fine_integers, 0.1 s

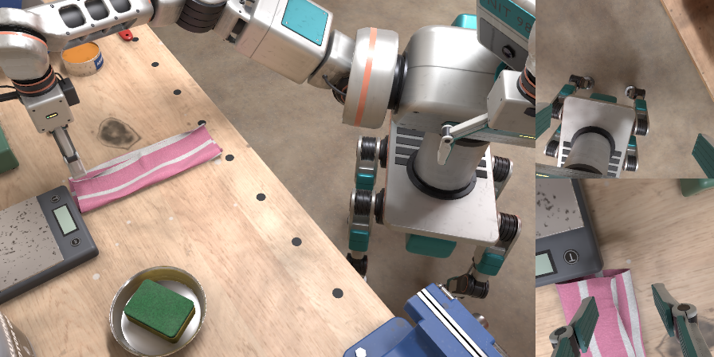R 485 -801 66, 0 0 -100, -73 -68 0, 62. L 434 -64 163, -8 0 -100, 0 -100 0, 144. Camera 1000 -321 765, -61 -12 -78, -20 98 1
48477,-80059,6617,-28820,12478,-25,6223,43365,-6420,16341,31367,14,-1290,14400

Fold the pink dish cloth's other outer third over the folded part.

46913,-77933,12017,-28866,12498,88,10236,43371,-6419,16317,31363,14,-1290,14400
